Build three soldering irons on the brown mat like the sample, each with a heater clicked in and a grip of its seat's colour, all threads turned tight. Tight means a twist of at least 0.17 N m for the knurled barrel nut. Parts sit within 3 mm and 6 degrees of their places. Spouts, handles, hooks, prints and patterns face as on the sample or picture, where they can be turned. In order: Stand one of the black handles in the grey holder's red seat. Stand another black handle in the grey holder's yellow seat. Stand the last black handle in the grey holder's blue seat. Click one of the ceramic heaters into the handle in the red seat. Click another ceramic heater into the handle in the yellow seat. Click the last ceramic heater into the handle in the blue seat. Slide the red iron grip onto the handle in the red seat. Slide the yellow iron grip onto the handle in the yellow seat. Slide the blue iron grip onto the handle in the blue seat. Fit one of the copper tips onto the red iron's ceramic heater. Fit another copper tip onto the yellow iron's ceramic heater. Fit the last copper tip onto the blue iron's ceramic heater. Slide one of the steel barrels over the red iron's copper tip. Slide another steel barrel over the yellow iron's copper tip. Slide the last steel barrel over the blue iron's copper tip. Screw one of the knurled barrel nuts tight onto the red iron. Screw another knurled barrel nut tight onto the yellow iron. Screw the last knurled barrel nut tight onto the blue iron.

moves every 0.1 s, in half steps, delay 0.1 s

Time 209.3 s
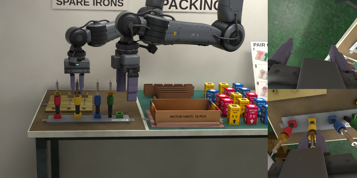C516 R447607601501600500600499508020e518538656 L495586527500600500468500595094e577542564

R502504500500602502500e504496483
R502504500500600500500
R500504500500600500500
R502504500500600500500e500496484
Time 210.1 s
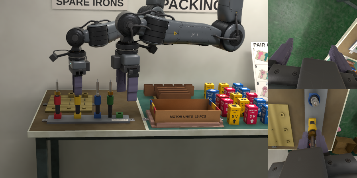C516 R447607601500600500528500404020e518536649 L495586527500600500468500595094e577542564

hold
hold
R502504500500500500512
hold
hold
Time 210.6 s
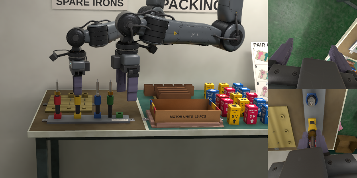C516 R447607601500600500526500403020e518536650 L495586527500600500468500595094e577542564

hold
hold
R500498500
R500498500500496500500
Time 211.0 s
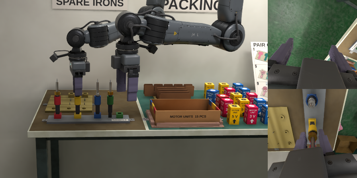C516 R448607602500600500526500403032e518536649 L496586527500600500468500595094e577542564

R500500500500470500500e498500500
R500500500500440500500e498500500
R500498500500416500500
R498498500500402500500
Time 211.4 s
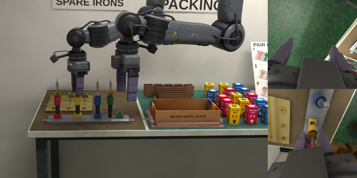C516 R448607601500600500554500416032e518536650 L495586527500600500468500595094e577542564

R500500500500398500500
R500500500500398500500
R502500500500398500500
R500502502500398500500
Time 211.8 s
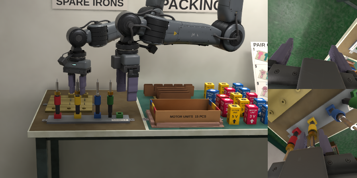C516 R447607601500600500595500470032e518538654 L495586527500600500468500595094e577542564

R500502500498398498500
R500500500498398498500
R500500500500398500500
R500500500500398500500
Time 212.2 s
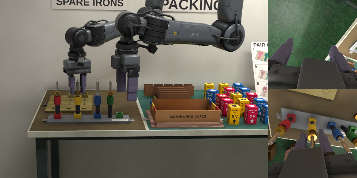C516 R448607602500600500584500554032e517538658 L495586527500600500468500595094e577542564

R500500500500398500500
R500500500500398500500
R500500500500398498500e475494505
R498498500500398498500
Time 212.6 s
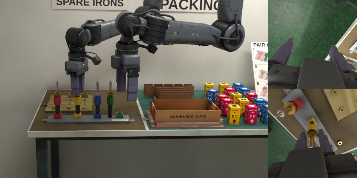C516 R448607602500600500520500598032e515538660 L496586527500600500468500595094e577542564

R498498500500398500500
R500500498500398500500
R502502500500398498500
R500498498500398498500
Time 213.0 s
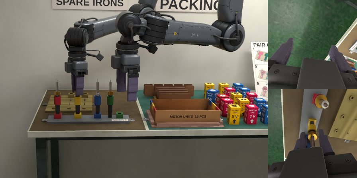C516 R448607602500600500445499584032e508536661 L496586527500600500468500595094e577542564

R500500500500398500500
R498500500500398500500
R500500500500398498500
R500500500500398498500
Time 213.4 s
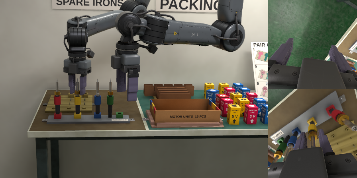C516 R448607601499600500402499520032e500533663 L496586527500600500468500595094e577542564

R500500500500398500500
R500500500500398500500
R500500500500398500500
R498498498500398500500
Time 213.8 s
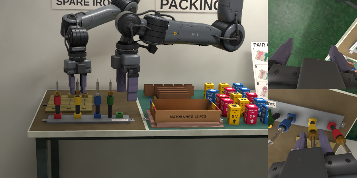C516 R448607601500600500417500444032e490528665 L495586527500600500468500595094e577542564

R500498500500396500500
R500500500500396498500
R500500500500398498500
R498500500500398500500
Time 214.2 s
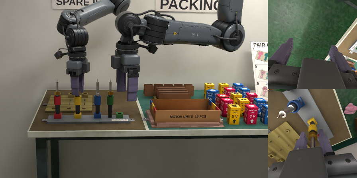C516 R448607601500600500481500402032e482522666 L496586527500600500468500595094e577542564

R500500500500398500500
R502498498500398500500
R500498498500396500500
R498500500500398500500
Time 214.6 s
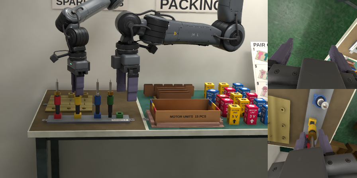C516 R448607601500600500556500417032e476516667 L495586527500600500468500595094e577542564

R500500502500410500500
R502500500500428500500
R500500498500458498500
R500500500
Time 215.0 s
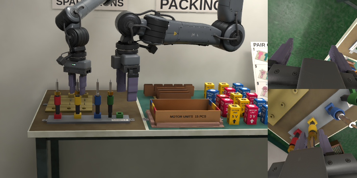C516 R448607602499600500592501461032e471512666 L495586527500600500468500595094e577542564

hold
R502500500500500500493
hold
hold
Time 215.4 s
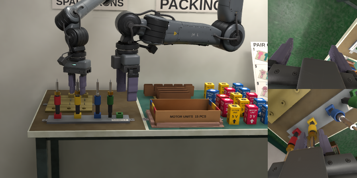C516 R448607601500600500595500468032e471511666 L496586527500600500468500595094e577542564

R498500500500502500493
hold
R500500500500500500493
hold
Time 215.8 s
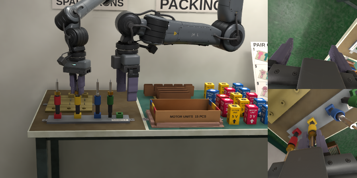C516 R448607601501600500594499467021e471511666 L496586527500600500468500595094e577542564

hold
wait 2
R500500500500530502500
R500500500500564502500
R500500500500586500500
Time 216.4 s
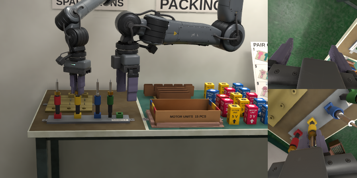C516 R448607601500600500588500452020e472512666 L496586527500600500468500595094e577542564

R498500500500596500500
R500500500500602500500
R500500500500604500500
R500500500500604500500
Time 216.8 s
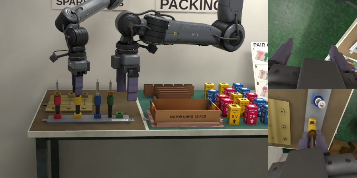C516 R448607601500600500533500406020e475516667 L495586527500600500468500595094e577542564

R500500500500602500500
R500500500500602500500e532526496
R500500500502604500500
R500502500502604500500
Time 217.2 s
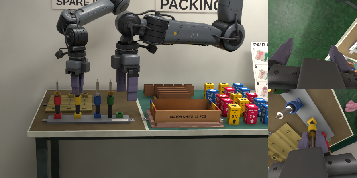C516 R447607601500600500456500410020e481521667 L495586527500600500468500595094e577541564

R500502502500602500500
R500500502500602500500
R500500500500604500500
R502500500500604500500
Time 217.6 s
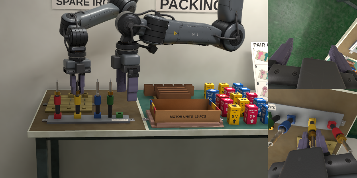C516 R447607601500600500405500468020e488526665 L496586527500600500468500595094e577541564

R502500500500602500500
R500502500500602500500
R500502500500602498500
R502500500500602498500
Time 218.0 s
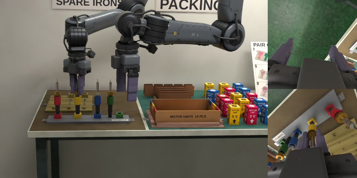C516 R447607602500600500410500544020e497531663 L495586527500600500468500595094e577541564

R502500500500602500500
R502500498500604500500
R500500498500602500500
R500500498500602500500
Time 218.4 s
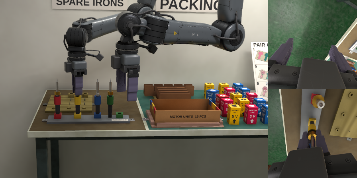C516 R447607602500600500469500595020e507535661 L495586527500600500468500595094e577541564

R500500500500602500500
R500500500498602500500
R500500498500602502500
R500500498500602502500
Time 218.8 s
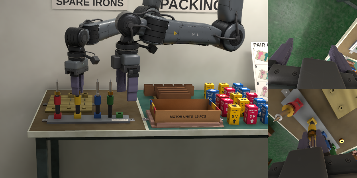C516 R448607602501600500545500589020e514537660 L496586527500600500468500595094e577541564

R500500498500602500500
R500500500500602500500
R500500500500602502500
R500500500500604502500
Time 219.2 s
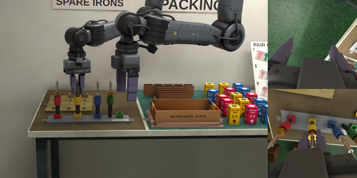C516 R448607602501600500595500531020e517538658 L495586527500600500468500595094e577541564

R500500500500602500500
R498500500500602500500e500500488
R500500500502602500500
R500500500500602500500
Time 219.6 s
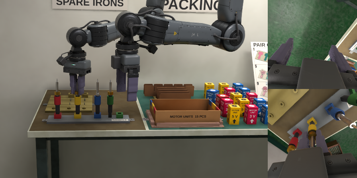C516 R448607601500600500589500454020e518538655 L496586527500600500468500595094e577542564

R500500500500600500500
R500500500502590500500
R500500500502574500500e497496490
R500500500502542500500
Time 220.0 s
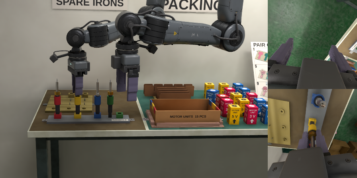C516 R448607601500600500537500407020e518536649 L495586527500600500468500595094e577542564

hold
hold
R500500502500500500512
hold
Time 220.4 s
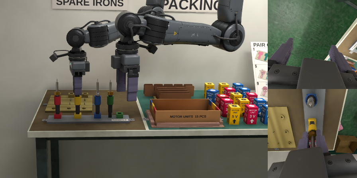C516 R448607601500600500525500403020e518536649 L495586527500600500468500595094e577542564

hold
hold
hold
hold
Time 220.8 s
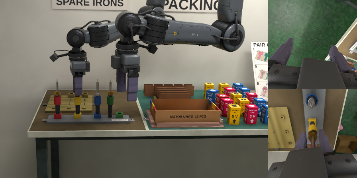C516 R448607602500600500525500403032e518536649 L495586527500600500468500595094e577542564

R500500498500494500500
R500500500500468500500
R500500500500438500500
R500500500500414500500
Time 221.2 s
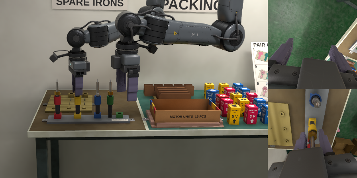C516 R448607602500600500541500409032e518537650 L495586527500600500468500595094e577542564

R500500500500400500500
R500500500500396500500
R500500500500396500500
R500500500500394500500
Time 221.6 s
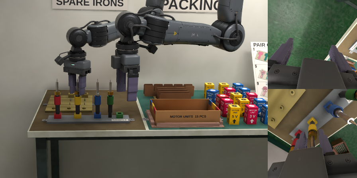C516 R447607601500600500593500462032e518538655 L495586527500600500468500595094e577542564

R500500500500394498500
R500500500500394498500
R500500500498396500500
R500500500498396500500
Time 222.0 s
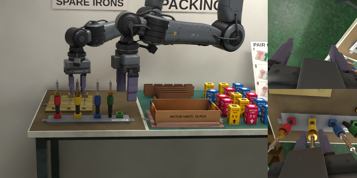C516 R447607601500600500591500542032e517538658 L495586527500600500468500595094e577542564

R502500500500396498500
R500500500500394500500
R498500500500394500500
R500500502500394500500e470492504
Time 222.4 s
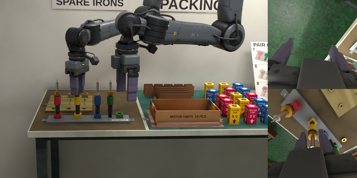C516 R448607601500600500533500595032e514538660 L495586527500600500468500595094e577542564

R500500498500394498500
R498500500500396498500
R500500500500396500500
R502500500500394500500
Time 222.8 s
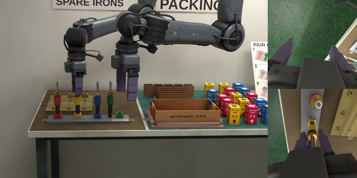C516 R447607602500600500454500589032e507536661 L495586527500600500468500595094e577542564

R500500500500394500500
R498500500500394498500
R500500500500396498500
R500498498500396500500
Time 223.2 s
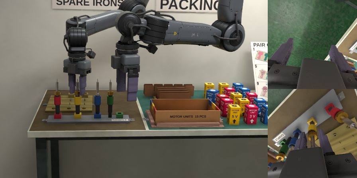C516 R447607602500600500404500527032e498532663 L495586527500600500468500595094e577542564

R500500500500396500500
R500500500500394500500
R500500500500394500500
R500500500500396500500
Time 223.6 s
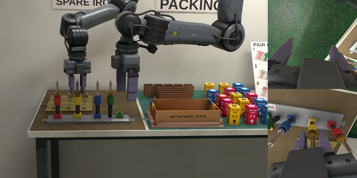C516 R448607601500600500409499458032e488527665 L495586527500600500468500595094e577542564

R500500500500396500500
R500500500502394500500
R500500500500394500500
R500500500500394498500
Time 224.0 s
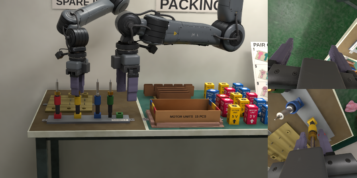C516 R448607601499600500477500403032e481521666 L495586527500600500468500595094e577542564

R500500500500394500500
R500498498500394500500
R500500500500394500500
R500500500500396500500
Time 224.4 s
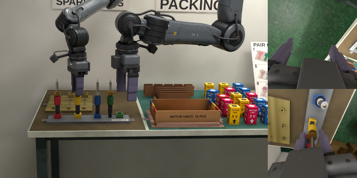C516 R448607601500600500555500416032e475515667 L496586527500600500468500595094e577542564

R500498500500398500500
R500498500500408500500
R500500500500424500500
R500500500500456498500
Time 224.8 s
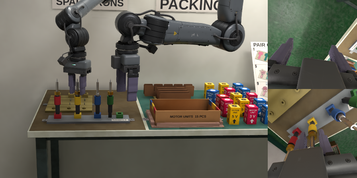C516 R448607602499600500597501474032e470510666 L495586527500600500468500595094e577542564

R500500500
R500500500500498500500
R502500500500500500493
hold
